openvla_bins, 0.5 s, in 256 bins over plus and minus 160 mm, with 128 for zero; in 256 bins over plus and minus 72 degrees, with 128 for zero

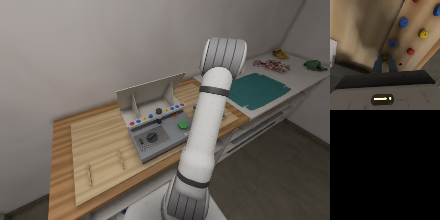R 230 50 853, 0 72 69, 86 35 -37, 17. Base. Camera 660, 0 -73 -69

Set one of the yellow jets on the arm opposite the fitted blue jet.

119 89 89 128 128 128 19 128 128 128
